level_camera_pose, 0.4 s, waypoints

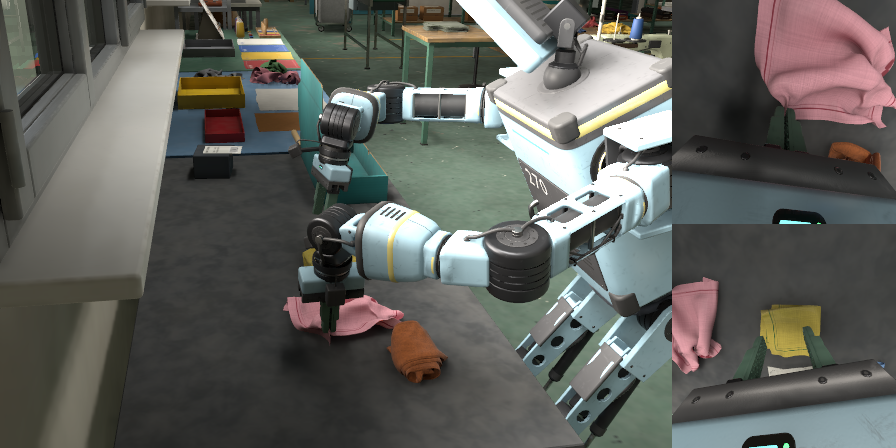R -20 578 1397, -17 98 -7, -35 0 94, 52. L -2 671 1091, -3 99 14, 98 0 22, 3. Base. Camera 710, 1 40 92, 100 -2 0
R495644599483598493465500594052 L499668523497599514598500522003 B500500500

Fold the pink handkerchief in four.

R495644599483598493466501594052 L500667515497599514598500522000
